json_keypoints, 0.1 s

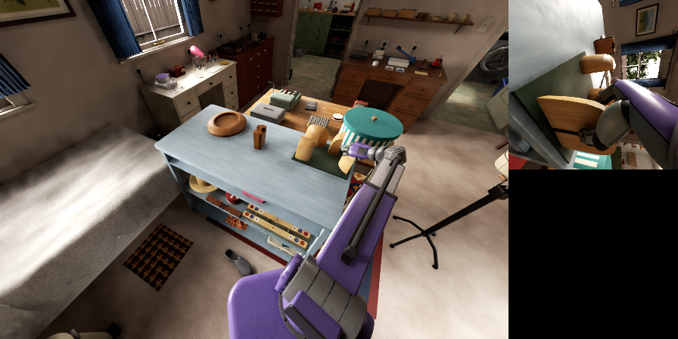R 595 -478 95, 56 -32 -77, 59 80 9, 44, tips 17 17 122, 21 75 123, 4 77 123, -13 75 120, -28 73 108. Base. Head -12 49. Camera 33 153 754, 65 -13 -75, -20 -98 0
{"arm": {"points": [528.3, -439.4, 186.9, 576.6, -503.5, 92.1, 614.2, -451.8, 98.0], "thumb": [16.8, 16.7, 121.9], "index": [21.2, 74.6, 123.0], "middle": [4.1, 77.3, 122.8], "ring": [-12.9, 74.7, 119.7], "little": [-27.9, 73.4, 107.7]}, "base": [0.0, 0.0, 0.000], "head": [-0.201, 0.849]}

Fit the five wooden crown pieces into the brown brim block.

{"arm": {"points": [528.4, -439.0, 231.6, 581.2, -497.1, 137.6, 610.1, -457.5, 142.2], "thumb": [17.3, 46.0, 113.2], "index": [20.0, 56.9, 119.9], "middle": [4.2, 66.8, 120.7], "ring": [-12.4, 69.9, 118.9], "little": [-27.9, 71.6, 107.7]}, "base": [0.0, -0.1, 0.000]}
